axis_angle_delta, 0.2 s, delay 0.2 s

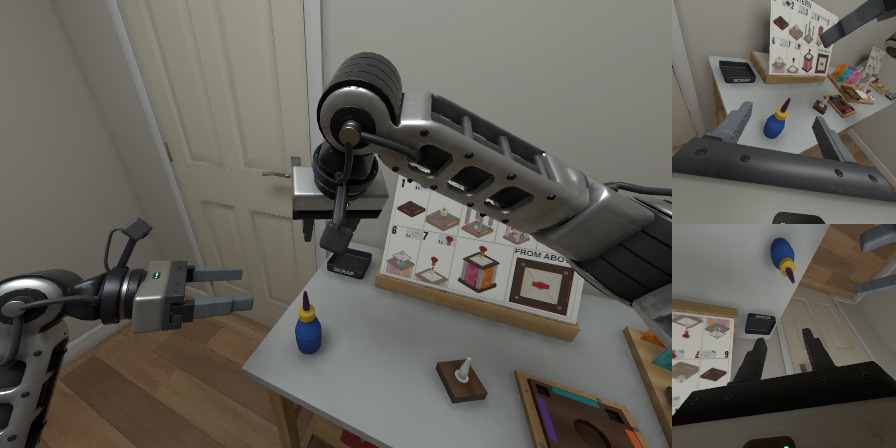R 436 81 280, 46 25 -85, -35 93 8, 50. L 376 216 199, 58 -75 -33, -75 -65 15, 85. Base. Camera 130 15 455, 88 15 -46, 17 -99 0

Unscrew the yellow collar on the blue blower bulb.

right position: -0.6 3.1 -4.7; rotation: -0.36 0.86 -0.37 17.6
left position: -1.2 -1.5 -7.8; rotation: 0.89 -0.46 -0.06 5.6
base: 0.0 0.0 0.0
